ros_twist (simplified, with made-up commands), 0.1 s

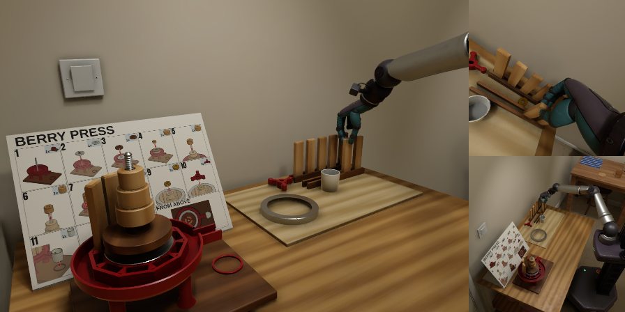R 605 -481 136, 0 0 -100, 95 -31 0, 7, tips 15 35 124, 23 57 125, 6 57 125, -10 40 63, -21 39 56. Base. Camera 187 526 402, 64 -71 -29, -75 -66 -3

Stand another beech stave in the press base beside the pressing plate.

twist: {linear: {x: 0.002, y: 0.005, z: 0.100}, angular: {x: 0.00, y: 0.00, z: 0.00}}
gripper: {position: 0.000}
thumb: {thumb_x: 0.000, thumb_y: 0.000, thumb_z: 0.000}
index: {index_x: 0.000, index_y: 0.000, index_z: 0.000}
middle: {middle_x: 0.000, middle_y: 0.000, middle_z: 0.000}
ring: {ring_x: 0.000, ring_y: 0.000, ring_z: 0.000}
little: {little_x: -0.002, little_y: -0.001, little_z: -0.010}
cmd_vel: {linear: {x: 0.000, y: 0.000}, angular: {z: 0.00}}
